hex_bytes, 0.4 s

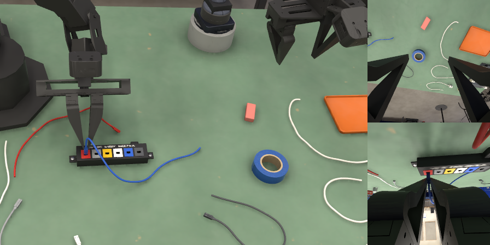R -60 686 571, 14 68 -72, 98 -1 18, 5. L 270 533 669, 3 100 -3, 93 -2 37, 66. Camera 1528, 11 73 68, 99 -15 0

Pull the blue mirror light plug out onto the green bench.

79980A79C800802819FFF800800800800800800000
